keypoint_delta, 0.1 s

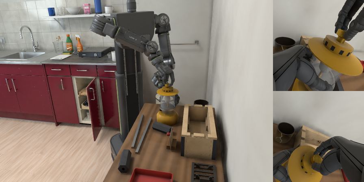R 142 402 1084, 0 100 -1, 72 -1 -70, 18, tips 11 26 104, 21 55 105, 5 58 105, -8 36 47, -18 35 43. L 147 504 1091, -31 46 -83, -93 1 36, 74, tips 13 3 105, 18 -84 105, 4 -83 105, -10 -79 103, -23 -79 90. Base. Camera 624, -2 37 93, 100 5 0

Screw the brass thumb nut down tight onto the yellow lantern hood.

R500502499512499492488500509t511534482i497483494m499481492r500499500l500499500 L500502500515501495487502506t495483501i500504501m500507500r499504500l499498499 B500500500
